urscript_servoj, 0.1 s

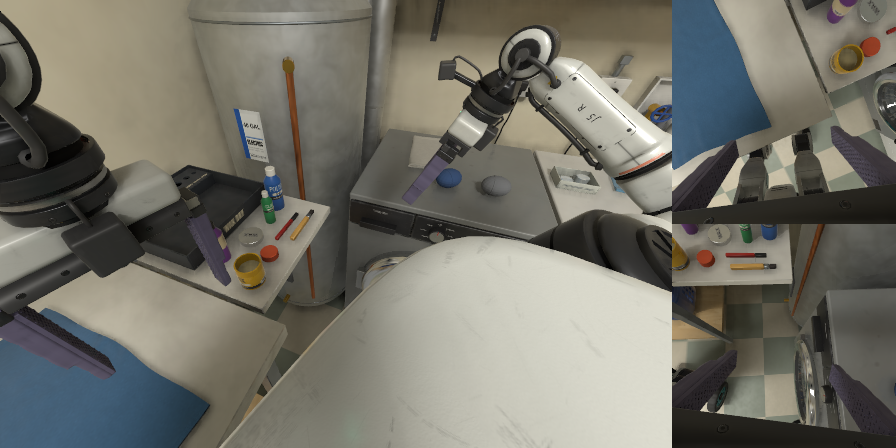R joints 114 122 -84 117 -85 97 -10, 268 -550 175, 37 4 -93, 10 -100 0, 128. L joints 111 3 -88 90 -69 92 -92, 368 -63 201, 0 0 -100, 0 -100 0, 128. Torso joints 365. Base. Head -52 43. Camera 122 -66 480, 46 -58 -68, -79 -62 0
servoj([1.9895, 2.1377, -1.4737, 2.0469, -1.4895, 1.6981, -0.1742]) # right
rq_move(0) # right
servoj([1.9350, 0.0503, -1.5425, 1.5781, -1.2056, 1.6104, -1.5986]) # left
rq_move(0) # left
set_torso([0.365])
set_base([0.000, 0.000, 0.0000])
set_head([-0.9038, 0.7419])

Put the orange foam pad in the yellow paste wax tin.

servoj([1.9904, 2.1403, -1.4730, 2.0493, -1.4899, 1.6967, -0.1747]) # right
servoj([1.9358, 0.0489, -1.5428, 1.5774, -1.2054, 1.6117, -1.5983]) # left
set_base([0.000, 0.000, 0.1225])
